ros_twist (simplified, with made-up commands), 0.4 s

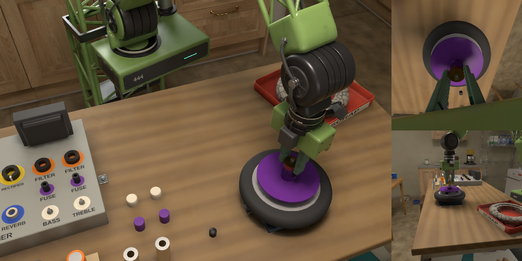R 806 -46 117, 0 0 -100, 100 4 0, 29. Base. Camera 1106 -507 769, -55 40 -73, 58 81 0

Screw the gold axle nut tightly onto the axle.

twist: {linear: {x: 0.000, y: 0.000, z: 0.000}, angular: {x: 0.00, y: 0.00, z: -0.91}}
gripper: {position: 0.044}
cmd_vel: {linear: {x: 0.000, y: 0.000}, angular: {z: 0.000}}
